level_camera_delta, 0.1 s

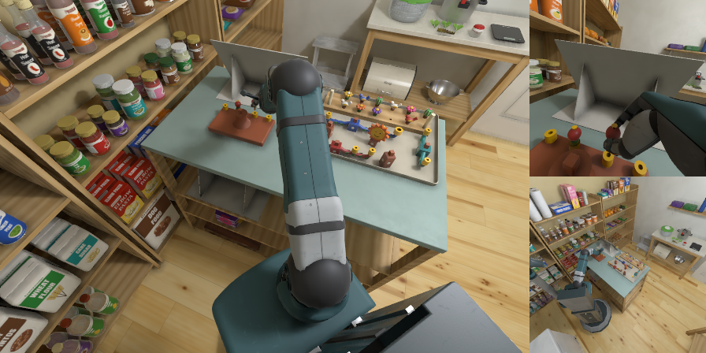R -39 651 849, -46 80 38, 42 -19 89, 12, tips 15 27 124, 15 64 125, 7 45 64. Base. Head -29 54. Camera 768, 0 81 58, 100 0 0

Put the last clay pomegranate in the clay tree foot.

R499505500500500500488t501507498i501494498m500500500 B500500500 E501500
